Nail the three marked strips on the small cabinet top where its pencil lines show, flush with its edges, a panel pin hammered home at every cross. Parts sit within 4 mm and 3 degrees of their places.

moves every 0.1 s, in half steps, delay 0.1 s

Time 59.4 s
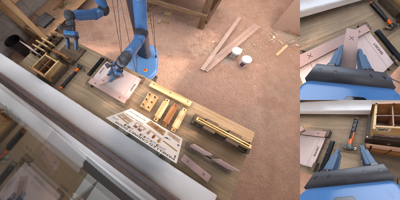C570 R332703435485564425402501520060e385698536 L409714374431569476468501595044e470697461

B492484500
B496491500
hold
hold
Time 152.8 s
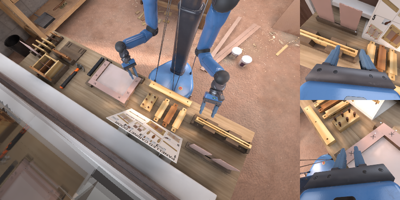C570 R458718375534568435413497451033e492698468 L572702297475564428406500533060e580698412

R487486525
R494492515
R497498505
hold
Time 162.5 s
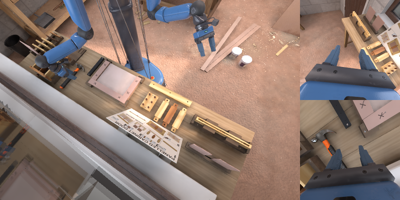C570 R337717384522596518564500423054e386657426 L574662376534564431410500456060e498657462

R444528559525462480500
R448526554524464479500
R462526540516474485500
R479526522508486491500
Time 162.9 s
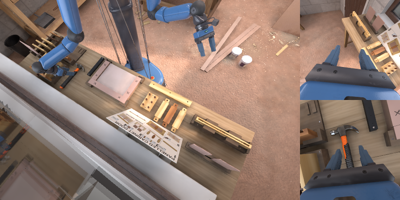C570 R325723396528587541583501444054e373653418 L574662376534564431410500456060e498657462

R490516510505494496500
hold
hold
R502500499
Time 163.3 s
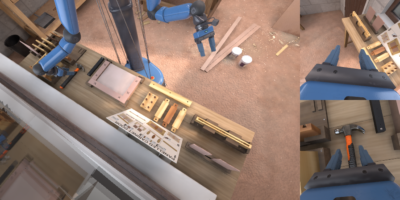C570 R323726398528585545585500447054e369652416 L574662376534564431410500456060e498657462

hold
hold
hold
R498514501508500497496
R500528503514500492491
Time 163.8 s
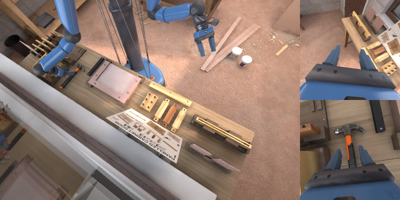C570 R324726398528585545585500447054e369652416 L574662376534564431410500456060e498657462

R500532503517500489500
R500530503515500490500
R500524503509500495500
R501516502503500498500
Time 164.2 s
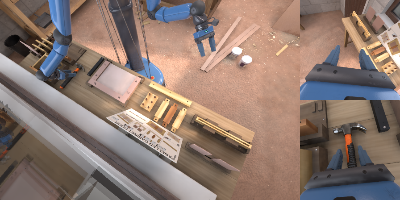C570 R323733398534577555585500447045e358645407 L574662376534564431410500456060e498657462

R503508500
hold
hold
R500500500500500500460
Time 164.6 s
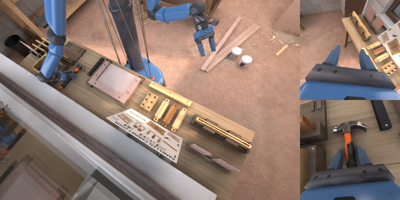C570 R324735399535575556585500447045e354641404 L574662376534564431410500456060e498657462

R500500500500500500460
R500500500500500500460
R500500503500500500465
hold
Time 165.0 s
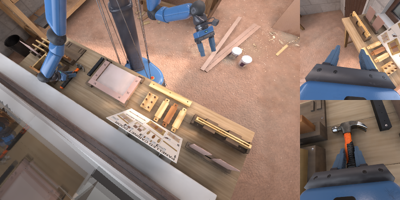C570 R324735398535575556585500447029e354642404 L574662376534564431410500456060e498657462

hold
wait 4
R496494498497500502500
R493486495492500506500
R492474493488500507500
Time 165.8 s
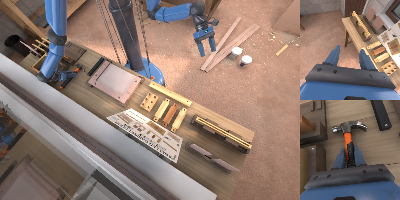C570 R323735398534576555585500447028e355643405 L574662376534564431410500456060e498657462

R498462494486498508500
R505454481483494511500
R512454463477490513500
R517460434470484516500
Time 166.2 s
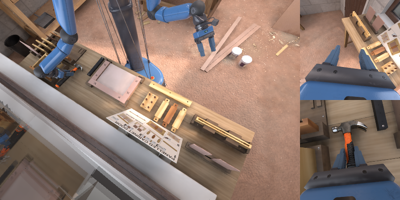C570 R323728396527585546586500449028e367651414 L574662376534564431410500456060e498657462

R522468409464478518500
R528468399461476518500
R535466402461478518500
R540462405462482517500
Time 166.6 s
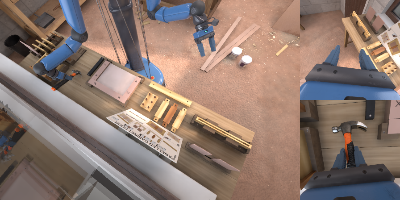C570 R328720378509597523593500463028e380655420 L574662376534564431410500456060e498657462

R545460409463482514500
R552464408462482510500
R561470409459484506500
R566472413460486504500
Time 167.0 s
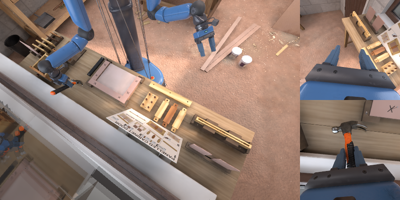C570 R338713357496600494597502476028e388657425 L574662376534564431410500456060e498657462

R570468417462486500500
R575464424462486497500
R577460430462486497500
R580454437462488494500
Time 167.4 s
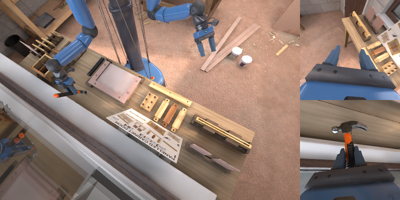C570 R354706339498593464599497487028e393657430 L574662376534564431410500456060e498657462

R584448442464488493500
R586444448463488491500
R587442455463490488500
R587438462463490486500
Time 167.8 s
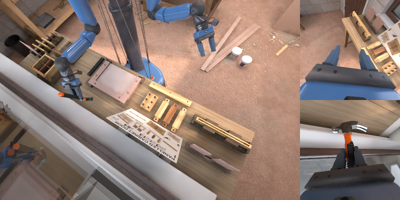C570 R372696326506580440600491498028e396657436 L574662376534564431410500456060e498657462

R589434468464490483500
R588432477465492482500
R587428485467492480500
R587424491466492476500
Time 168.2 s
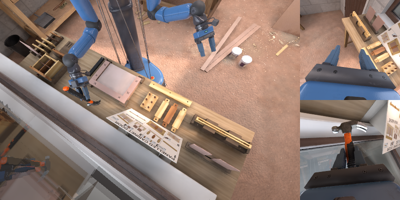C570 R392682319519559422598480509028e397657443 L574662376534564431410500456060e498657462

R584422497466494473500
R581420505469496471500
R578416512470496468500
R573414522470496462500
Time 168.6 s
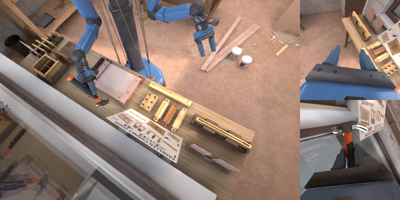C570 R411666319532534412592465520028e396656450 L574662376534564431410500456060e498657462

R566412529472496458500
R557412534474498454500
R548416541477502452500
R534426547482504448500
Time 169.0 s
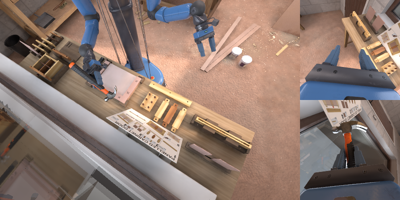C570 R426647325540503408577444531028e392655457 L574662376534564431410500456060e498657462

R521434547486504447500
R506450546492506448500
R493462543498510448500
R482480542505512448500
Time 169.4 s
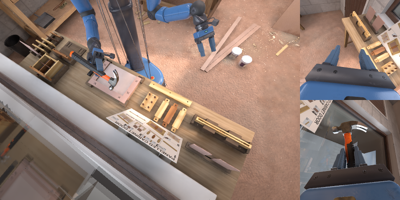C570 R431633335532479408551421535028e384652464 L574662376534564431410500456060e498657462

R474496541512514450500
R468512537514516453500
R463528534518516458500
R462540535522516463500
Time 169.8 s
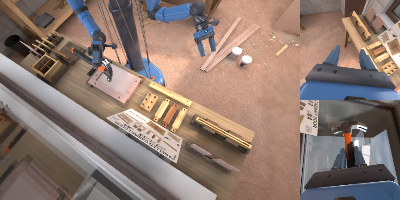C570 R425633344513478403520405524028e373649467 L574662376534564431410500456060e498657462

R465544533524516469500
R473536527518514478500
R481524518512510486500
R492512509
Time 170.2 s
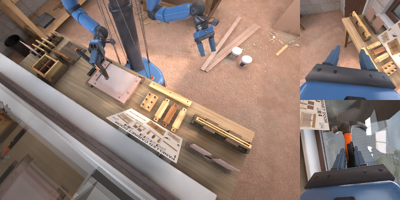C570 R417642351497494400499400506028e363645467 L574662376534564431410500456060e498657462

hold
hold
R500496500
hold
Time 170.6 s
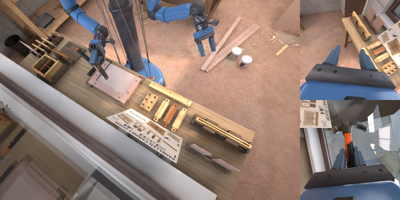C570 R416644352495497400497400503028e362645467 L574662376534564431410500456060e498657462

B498502494
B495506484
B491510473
B488514463
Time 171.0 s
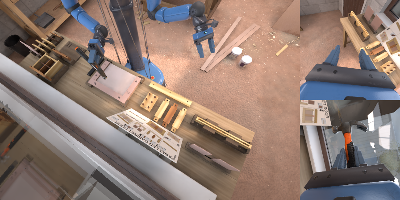C570 R413645355492497400497400503028e363645470 L572662373532564430409500459060e498657462

B485518454
B483521446
B481524438
B480526432
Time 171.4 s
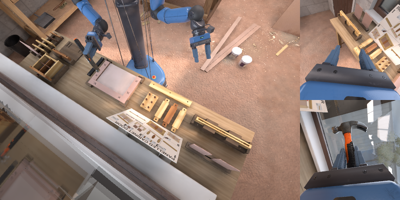C570 R404644370477497403497400504028e370645489 L563662364521564426404500473060e503657463

B479527428
B478528426
R503498500497500500500 B478529424
B478529425
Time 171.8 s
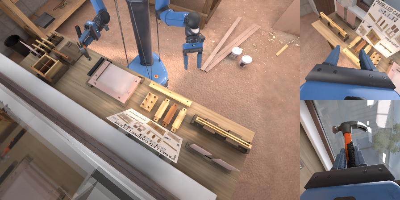C570 R393644393455497411498400504028e386645516 L546662351504564423400500496060e511657461

B478529427
R500496497499500498500 B479527430
B481525434
B482522441
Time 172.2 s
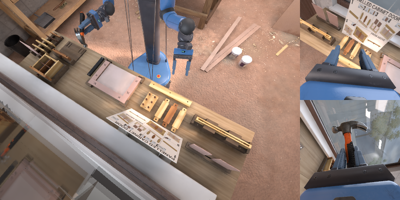C570 R388644418437497423499400505028e410645540 L529662343486564424402500518060e518657458

R497500500 B484519449
B487515459
B490512468
B493508478
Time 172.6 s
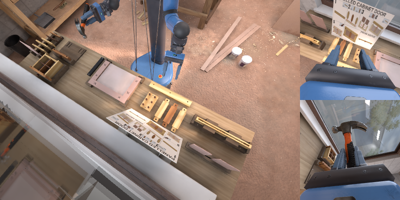C570 R388644435426497433500400505028e429645553 L516662339475564427405500532060e523657455

B497504489
hold
hold
hold
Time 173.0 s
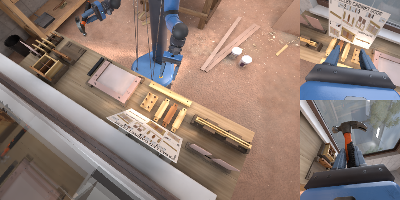C570 R388644438424497435500400505028e434645556 L513662339473564428406500535060e524657453

hold
hold
hold
hold
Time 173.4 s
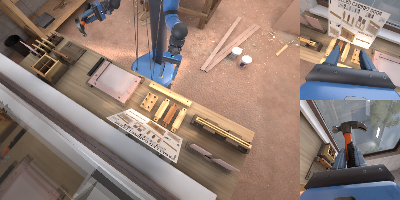C570 R388644438424497435500400505028e434645556 L513662339473564428406500535060e524657453

R500498500498500501500
hold
hold
R501500502 L501502502
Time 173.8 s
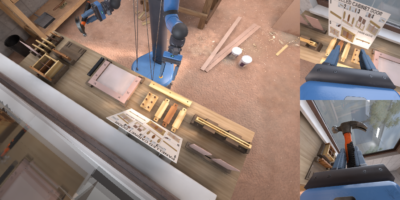C570 R388644438424497435500400505028e434645556 L513662339473564428406500535060e524657454

R501506502e500510500 L501510502e500510500
R500516500e500522500 L501518502e500522500
R500526500e500532500 L500528500e500532497
R500534500e500538500 L502536499e500538497
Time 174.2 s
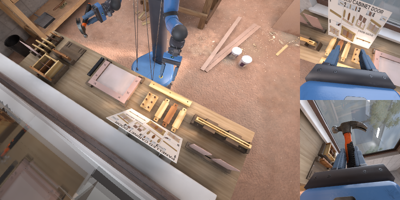C570 R388648438424497435500400505028e434647556 L513665339473564428406500535060e524660454

R500542500e500542500 L500544500e500542500
R500550500e499542498 L500550500e499542506
R501546502e499540498 L500548500e501540504
R501540502e500540500 L501542502e500540503
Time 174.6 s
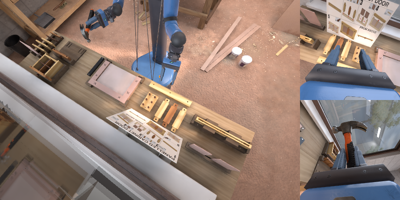C570 R388658438424497435500400505028e434656556 L513676339473564428406500535060e524669454

R500536500e500540500 L501538502e500540500
R500538500e500540500 L500538500e500540500
R502534499e499540498 L500536500e500540497
R502536499e499540498 L500540500e500540500
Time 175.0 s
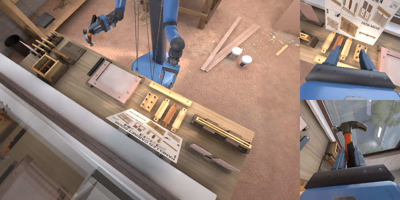C570 R388668438424497435500400505028e434665556 L513685339473564428406500535060e524678454

R500536500e500540500 L502538499e500540500
R501538502e500540500 L501538502e500540500
R501536502e500540500 L501538502e500540500
R500536500e500540500 L500540500e500540500
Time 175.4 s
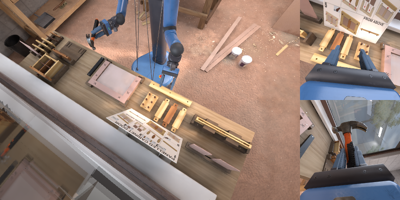C570 R388677438424497435500400505028e434674556 L513694339473564428406500535060e524687454

R500538500e500540500 L500540500e500540500
R500538500e500540500 L500540500e500540500
R500536500e500540500 L501538502e500540500
R501536502e500540500 L501538502e500540500
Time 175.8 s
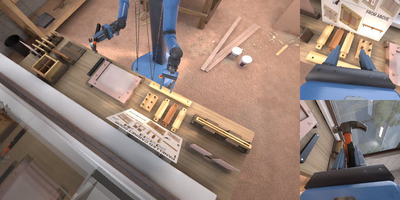C570 R388686438424497435500400505028e434683556 L513703339473564428406500535060e524696454

R501536502e500540500 L500538500e500540500
R500536500e500540500 L500538500e500540500
R500536500e500540500 L500538500e500540500
R500536500e500540500 L501538502e500540500
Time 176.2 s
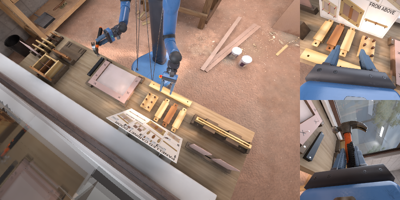C570 R388694438424497435500400505028e434692556 L513712339473564428406500535060e524705454

R500534500e500540500 L501536502e500540497
R500528500e500540500 L500530500e501540494
R501518502e500532500 L502520499e501534494
R501508502e500518500 L500510500e500518497
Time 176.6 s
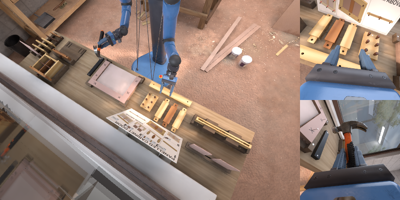C570 R388702438424497435500400505028e434701556 L513719339473564428406500535060e524714454

hold
L501502502
hold
hold
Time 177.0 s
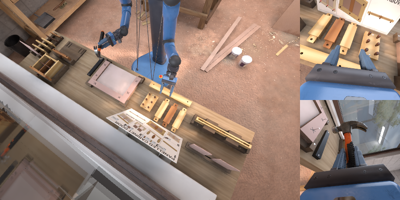C570 R388703438424497435500400505028e434703556 L513720339473564428406500535060e524716453

hold
R507492492497498500500
R511486489499496498500
R511494491
R508504494
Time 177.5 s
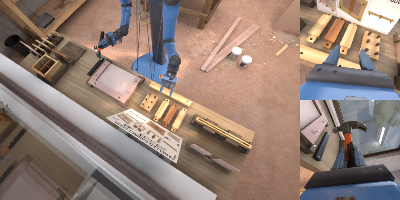C570 R389701436425497434499400505028e433704555 L513720339473564428406500535060e524716454

R505504496
hold
hold
hold
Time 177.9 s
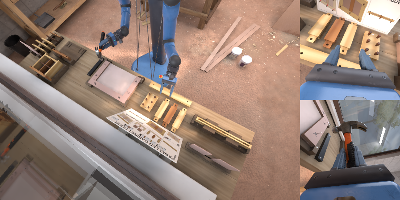C570 R390702436425498434499400505028e432704554 L513720339473564428406500535060e524716454

hold
R495430514473500501500
R490396520461500502500
R499552493516500500500
R508694468562500502500
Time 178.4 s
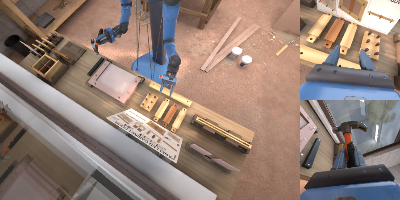C570 R389692438425488435499402518028e434703556 L513720339473564428406500535060e524716454

R502538493510500503500
R493340526446498499500
R499470506492498499500
R510660477552500502500
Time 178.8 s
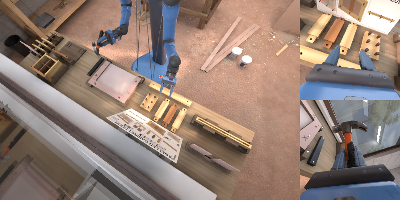C570 R389694437425490434499401516028e434703556 L513720339473564428406500535060e524716454

R503532495507500502500
R493340526445500498500
R498470507492500499500
R507660477551500503500
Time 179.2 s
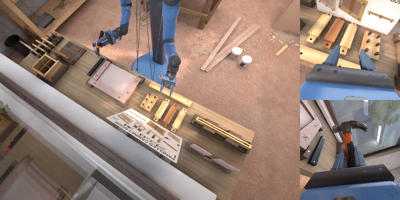C570 R389695437425490434499401516029e434703556 L513720339473564428406500535060e524716454

R502532493507500502500 L500500500
R494340525446500499500
R499472506493500498500
R507660477551500501500
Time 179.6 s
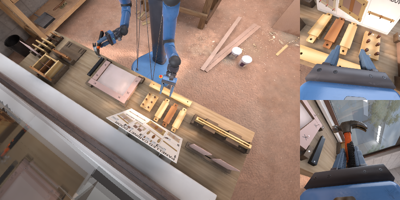C570 R389695437425490434499401516029e434703556 L513720339473564428406500535060e524716453

R502532496507500502500
R493340526444500500500
R498464507489500499500
R509662475552500502500
